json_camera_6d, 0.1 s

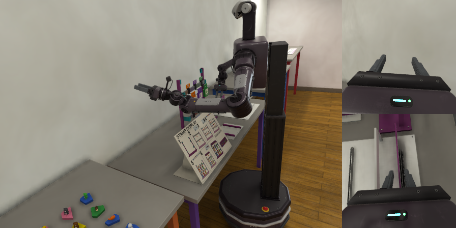R 429 -145 2061, -22 97 -10, -82 -13 55, 30. L -172 -147 1211, -95 -30 3, 10 -23 97, 74. Base. Camera 800, -11 -91 -39
{"right": {"position": [0.429, -0.145, 2.061], "rotation": [-0.521, -0.208, -0.828, -0.824, -0.131, 0.552], "gripper": 0.030}, "left": {"position": [-0.172, -0.147, 1.211], "rotation": [0.281, -0.926, -0.253, 0.101, -0.234, 0.967], "gripper": 0.074}, "base": [0.000, 0.000, 0.000]}

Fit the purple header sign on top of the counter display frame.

{"right": {"position": [0.424, -0.125, 2.058], "rotation": [-0.521, -0.208, -0.828, -0.823, -0.132, 0.552], "gripper": 0.030}, "left": {"position": [-0.173, -0.147, 1.211], "rotation": [0.281, -0.926, -0.253, 0.101, -0.234, 0.967], "gripper": 0.074}, "base": [0.000, 0.000, 0.000]}
